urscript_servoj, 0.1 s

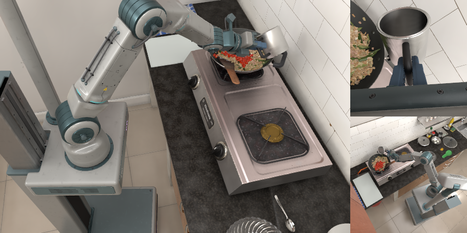R joints -25 34 12 102 -141 29 -91, 681 351 312, 87 29 -39, 48 -43 76, 11. Torso joints 594. Base. Camera 353 -588 1100, 0 61 -79, 100 -1 -1
servoj([-0.4359, 0.5878, 0.2066, 1.7810, -2.4572, 0.5030, -1.5944])
rq_move(230)
set_torso([0.594])
set_base([0.000, 0.000, 0.0000])

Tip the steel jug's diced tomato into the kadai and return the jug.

servoj([-0.3953, 0.5430, 0.2557, 1.8410, -2.3541, 0.5481, -1.4245])
rq_move(255)
set_base([0.000, 0.000, 0.0003])
